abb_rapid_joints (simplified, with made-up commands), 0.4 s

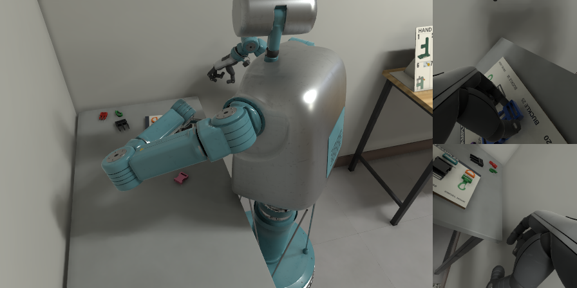R joints 14 48 5 141 52 -90 18, 416 -281 104, 0 0 -100, 94 34 0, 26, tips 16 18 107, 16 75 107, 6 44 74. L joints 76 38 -89 133 37 -67 48, 392 36 40, 1 0 -100, -64 76 -1, 15, tips 15 -27 124, 15 -69 125, 7 -45 63. Torso joints 209. Base. Camera -161 792 852, 36 -65 -67, -86 -50 2
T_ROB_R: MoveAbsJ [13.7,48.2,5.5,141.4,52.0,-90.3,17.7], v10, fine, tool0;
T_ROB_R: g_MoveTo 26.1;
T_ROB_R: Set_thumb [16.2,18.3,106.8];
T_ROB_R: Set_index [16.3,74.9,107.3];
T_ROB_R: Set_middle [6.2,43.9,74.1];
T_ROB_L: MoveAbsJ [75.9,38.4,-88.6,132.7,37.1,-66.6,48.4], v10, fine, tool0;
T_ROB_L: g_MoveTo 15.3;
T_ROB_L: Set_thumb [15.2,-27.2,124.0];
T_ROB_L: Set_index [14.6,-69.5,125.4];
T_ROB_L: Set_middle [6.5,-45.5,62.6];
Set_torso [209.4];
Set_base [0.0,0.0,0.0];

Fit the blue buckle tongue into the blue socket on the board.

T_ROB_R: MoveAbsJ [13.7,48.2,5.4,141.4,51.9,-90.4,17.7], v10, fine, tool0;
T_ROB_R: g_MoveTo 25.8;
T_ROB_R: Set_thumb [16.7,19.1,106.8];
T_ROB_R: Set_index [16.3,75.0,107.8];
T_ROB_R: Set_middle [6.2,43.9,74.2];
T_ROB_L: MoveAbsJ [75.2,38.4,-89.1,131.9,36.7,-65.7,47.6], v20, fine, tool0;
T_ROB_L: g_MoveTo 0.1;
T_ROB_L: Set_thumb [16.2,-42.8,119.5];
T_ROB_L: Set_index [17.0,-52.9,121.3];
T_ROB_L: Set_middle [6.5,-45.6,62.6];
